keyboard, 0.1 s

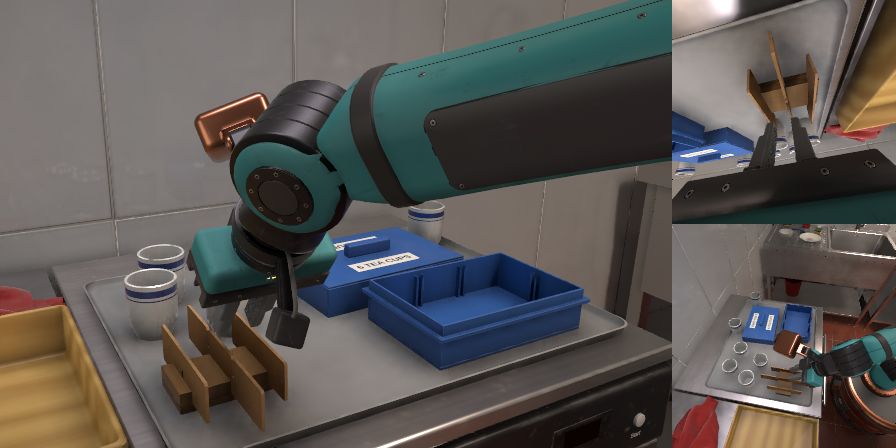R -87 272 572, -31 79 53, -87 0 -50, 22. Camera 1211, 0 30 95, 100 -2 0

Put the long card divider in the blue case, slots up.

> a5 f6 w2
